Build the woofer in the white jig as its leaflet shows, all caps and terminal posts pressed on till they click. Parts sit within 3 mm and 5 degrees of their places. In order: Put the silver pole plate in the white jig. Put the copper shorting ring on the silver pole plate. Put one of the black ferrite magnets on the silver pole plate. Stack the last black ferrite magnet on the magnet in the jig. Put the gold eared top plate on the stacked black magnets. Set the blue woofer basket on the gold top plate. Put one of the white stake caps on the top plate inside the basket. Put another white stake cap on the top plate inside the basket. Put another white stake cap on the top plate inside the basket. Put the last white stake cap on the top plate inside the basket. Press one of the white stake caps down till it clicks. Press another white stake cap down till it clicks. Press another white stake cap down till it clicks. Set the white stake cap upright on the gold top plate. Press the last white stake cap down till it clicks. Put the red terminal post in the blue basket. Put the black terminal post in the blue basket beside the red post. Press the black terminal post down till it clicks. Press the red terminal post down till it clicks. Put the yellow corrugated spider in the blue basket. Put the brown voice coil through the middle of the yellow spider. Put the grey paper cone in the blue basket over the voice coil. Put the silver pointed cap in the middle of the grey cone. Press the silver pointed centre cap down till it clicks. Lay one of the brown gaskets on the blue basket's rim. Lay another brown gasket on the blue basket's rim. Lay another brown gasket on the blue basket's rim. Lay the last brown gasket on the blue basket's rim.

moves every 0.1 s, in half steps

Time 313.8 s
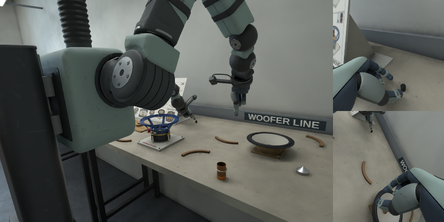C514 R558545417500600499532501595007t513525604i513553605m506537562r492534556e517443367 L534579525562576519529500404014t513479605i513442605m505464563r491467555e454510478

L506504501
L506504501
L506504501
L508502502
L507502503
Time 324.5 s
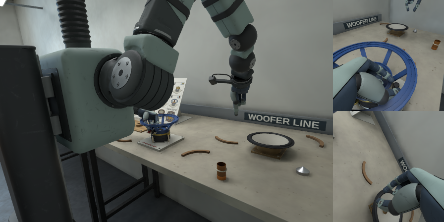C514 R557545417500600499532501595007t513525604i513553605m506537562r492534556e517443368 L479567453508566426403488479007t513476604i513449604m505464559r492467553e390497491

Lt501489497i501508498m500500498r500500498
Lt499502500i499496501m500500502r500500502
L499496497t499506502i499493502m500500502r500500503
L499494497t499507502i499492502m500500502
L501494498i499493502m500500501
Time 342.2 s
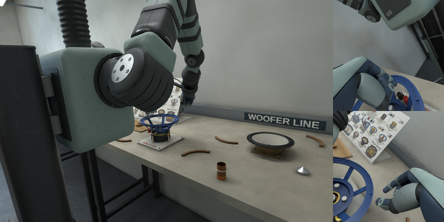C514 R514550457467593514538500592006t513526605i513553606m505537562r492534555e509450388 L475554455482591462466530589000t518463568i514460604m505463562r491466556e418479488

R570478432494500484500 L501480498i500500501
R575480427493500483500
R574482425493500483500
R574484425493500483500
R574486425493500483500
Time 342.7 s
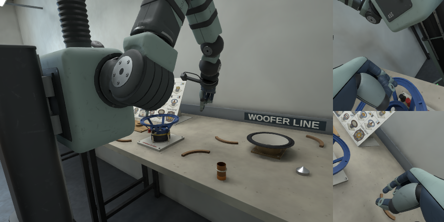C514 R534545439482598508538499593006t513526605i513553606m505537562r492534555e512444376 L475552456481591462466530589000t518463568i515461604m505463562r491466556e417478487

R574490425491500482500
R573492426491500482500
R569494431493500483500
R561496438494500486500
R552500447494500488500 L499498497
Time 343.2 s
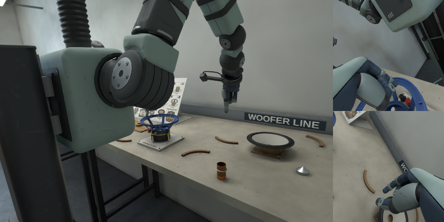C514 R553544422496600502538500593006t513526605i513553606m505537562r492534555e515442366 L475552455481591462466530589000t518463568i515461604m505463562r491466556e417478487

R540506459496500489500
R527510471497500492500
R514508485
hold
R499500497
hold
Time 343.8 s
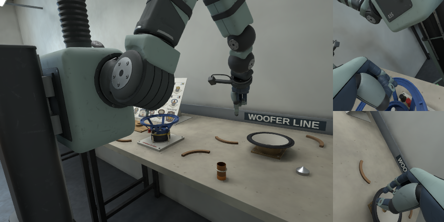C514 R558545417500600500538500593006t513526605i513553606m505537562r492534555e518442364 L475552455481591462466530589000t518463568i515461604m505463562r491466556e417478487

hold
Lt500499504i499491502
Lt498507524i498478504
Lt496527536i497461502
Lt496543530i499461499
Lt497539515i500467496
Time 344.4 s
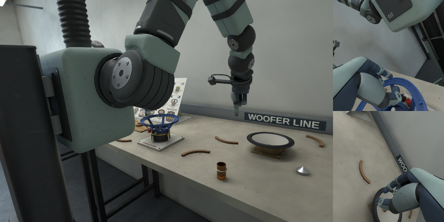C514 R558545417500600500538500593006t513526605i513553606m505537562r492534555e518442364 L475552455481591462466530589025t514484602i512430608m505463562r491466556e417478487

Lt498525502
Lt499511498
Lt500505499
hold
L497498501500498500500t500495501i500502501
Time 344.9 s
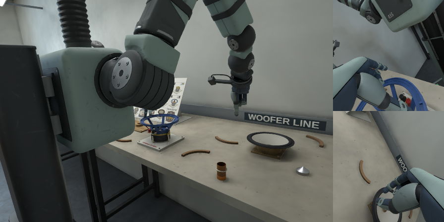C514 R558545417500600500538500593006t513526605i513553606m505537562r492534555e518442364 L475552455481591462466530589060t513510603i513411604m505463562r491466556e417478487

L490492517501492498500t500491499i500505501
L478488536504484497500t500488495i500508500
L467492555506474496500t500488489i500510495e438500504
L462500566508470497500t500489488i500510491e432504503
L460506574511466496500t500496494i500510488
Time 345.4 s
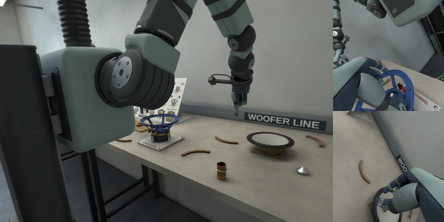C514 R558545417500600500538500593006t513526605i513553606m505537562r492534555e518442364 L469551466490592463452528583037t513494595i513424601m505463562r491466556e404478488

L458510578510464498500t500496496i500503494
L458512578512462499500i500503495
L458514578512464499500t500497499i500502501
L458516578511464501500t500490498i501511498m500500498r500500498
L459518576511464501500t500500499i500501498m500501500r500499500
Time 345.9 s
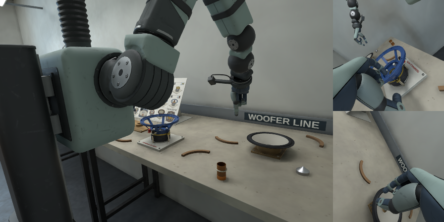C514 R558545417500600500538500593006t513526605i513553606m505537562r492534555e518442364 L459555487502596470427522565027t513488591i513432594m505463562r491466555e389480486

L459518576511464501500m500500501
L459518576512462503500m500500501r500500501
L460520574512462503500
L462520575510464503500
L462520575509464504500
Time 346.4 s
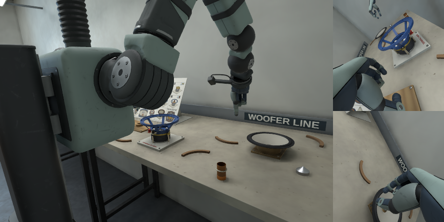C514 R558545417500600500538500593006t513526605i513553606m505537562r492534555e518442364 L449560508509598481409515538029t513489591i513431591m505463562r491466556e379484484

L462520575510464507500e483520498
L462520575510462507500
L462522575508462506500
L463524573508464506500
L463524573510464507500
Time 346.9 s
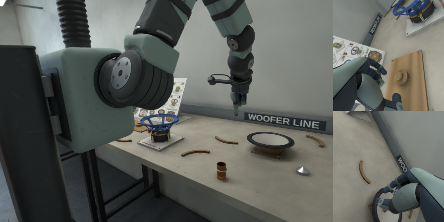C514 R558545417500600500538500593006t513526605i513553606m505537562r492534555e518443364 L439567529507599491401508507030t513490591i513431591m505463562r491466556e376489484

L464524571509464509500
L465526568507464508500
L469526560505468507500
L473522551504474506500
L479522539505480504500
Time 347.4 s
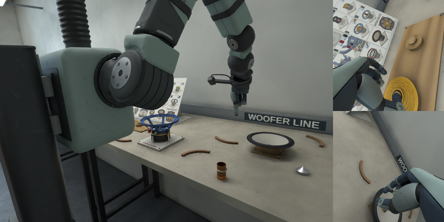C514 R558545417500600500538500593006t513526605i513553606m505537562r492534555e518443364 L430574547502600498403502478030t513490591i513431591m505463562r491466556e379493486

L487520527503486504500
L494512513502492501500
L499502502502498501500
hold
hold
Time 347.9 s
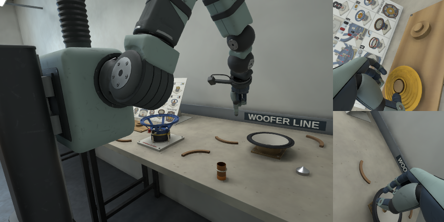C514 R558545417500600500538500593006t513526605i513553606m505537562r492534555e518443364 L428577551500600500404500471030t513490591i513431591m505463562r491466556e380495487

hold
hold
L499500497
L499504497
L499508497500498500500
L499510497
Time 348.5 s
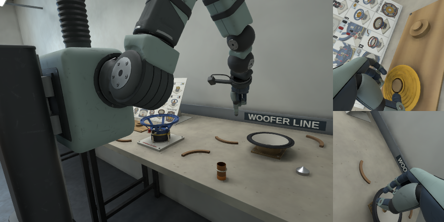C514 R558545417500600500538500593006t513526605i513553606m505537562r492534555e518443364 L428579551500600500404500471030t513490591i513431591m505463562r491466556e381496488

L499510497
L499508497
L499508497502500501500
L500506496
L500506496
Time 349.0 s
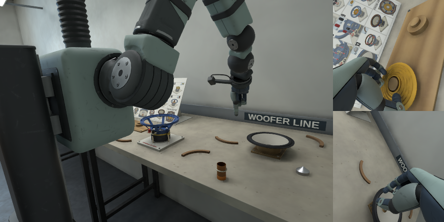C514 R558545417500600500538500593006t513526605i513553606m505537562r492534555e518443364 L428582551500600500404500471030t513490591i513431591m505463562r491466556e381497488

L499506497
L499506497
L502504496
L499498497
L499498497
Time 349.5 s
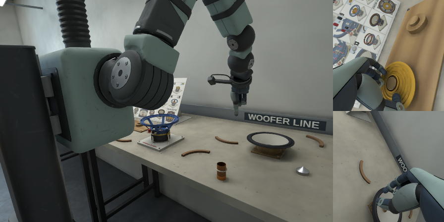C514 R558545417500600500538500593006t513526605i513553606m505537562r492534555e518443364 L428582551500600500404500471030t513490591i513431591m505463562r491466556e382498488

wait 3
Lt499501500
Lt500499500i500501500
L500498496t500495500i500505500
L503498495
L502500496500502500500t501495500i501505501
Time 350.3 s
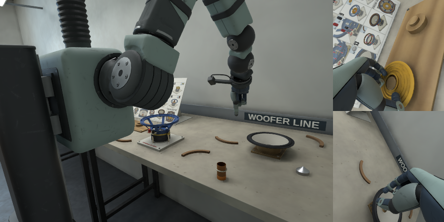C514 R558545417500600500538500593006t513526605i513553606m505537562r492534555e518443364 L428583551500600500404500471025t513486591i513435591m505463562r491466556e382498488

Li501505500
Li501505500
Lt500498500i500505500
Li500505500
Lt500499500i500500501
Li500501499m500500499r500500499
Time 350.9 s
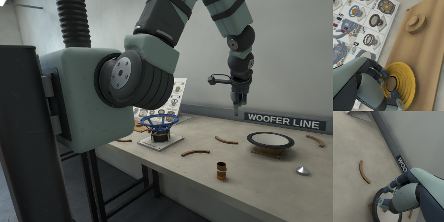C514 R558545417500600500538500593006t513526605i513553606m505537562r492534555e518443364 L428583551500600500404500472018t514483591i514441591m505463562r491466555e382498488

Lt500497499i500503499m500500497r500500497
Lt500498499
Lt500497499i501505499m500500497
L499498497m500500497r500500498
L499492497r500500498
L500482496t500497499m500500497r500500498
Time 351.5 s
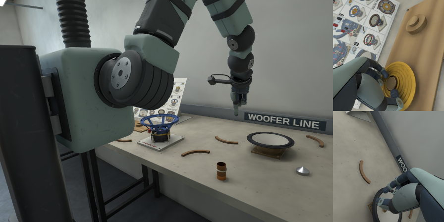C514 R558545417500600500538500593006t513526605i513553606m505537562r492534555e518443364 L428582551500600500404500471017t514482591i514441591m505463558r491466552e382498488

L503466495
L505454489m500500498r500499498
L517450475500504500500
L531450455500510500500
L544452437500516500500
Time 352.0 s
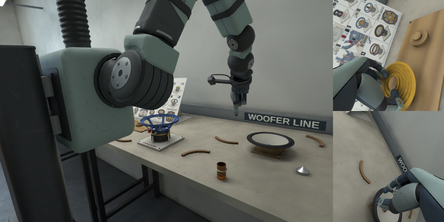C514 R558545417500600500538500593006t513526605i513553606m505537562r492534555e518443364 L431572546500600500403500475017t514482591i514441592m505463555r491465549e378491485

L551456422500520500500m500499499r500499499
L554462415500522500500
L558466412498522499500
L558468412498522499500e499482493
L558470412499522502500e504482495
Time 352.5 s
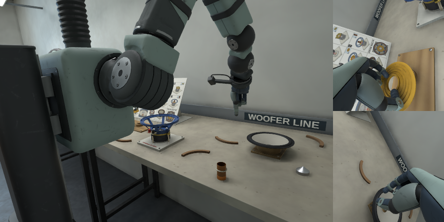C514 R558545417500600500538500593006t513526605i513553606m505537562r492534555e518443364 L445563525500600500400500493018t514482591i514441592m505462554r491464548e375484482

L558474410499522502500
L560476411500522500500
L560478411498522499500
L558478410498522499500
L559480409500524500500
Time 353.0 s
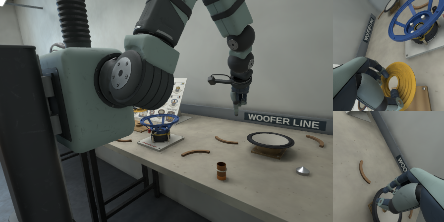C514 R558545417500600500538500593006t513526605i513553606m505537562r492534555e518443364 L461557503499600499401499513018t514482591i514441592m505462554r491464548e380477481

L559482409500524500500
L559486409500522500500
L561488410498522499500
L560490411498522499500e561482507
L558494410500522500500e568486506
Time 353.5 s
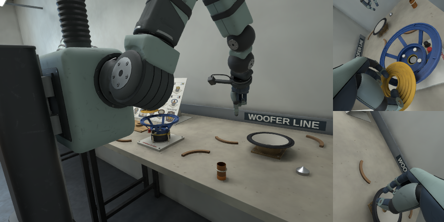C514 R558545417500600500538500593006t513526605i513553606m505537562r492534555e518443364 L477554480499600499406499534018t514482591i514441592m505462554r491464548e394470482

L557504414500522500500
L552514419500520500500
L536534444501514498500
L517554475
L503556495498502499500
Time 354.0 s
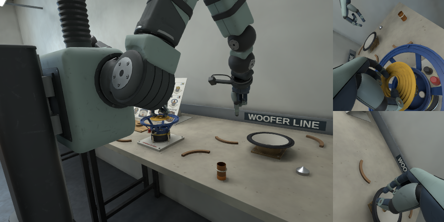C514 R558545416500600500538500593006t513526605i513553606m505537562r492534555e518443364 L488561463498600500412499547018t514482591i514441592m505462554r491464548e411471484

L497546501
L496526500
hold
hold
L499498497
